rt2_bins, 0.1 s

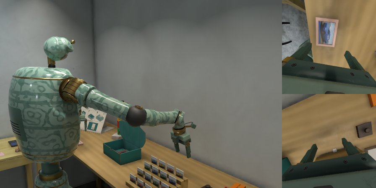R 511 -526 904, 20 -5 -98, -23 -97 0, 82. L 370 332 869, -1 1 -100, 95 -33 -1, 109. Base. Camera -571 -1319 1459, 69 71 -17, 72 -70 -1

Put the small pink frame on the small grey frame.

0 128 128 128 128 128 128 65 126 134 112 127 128 133 2 128 128 128
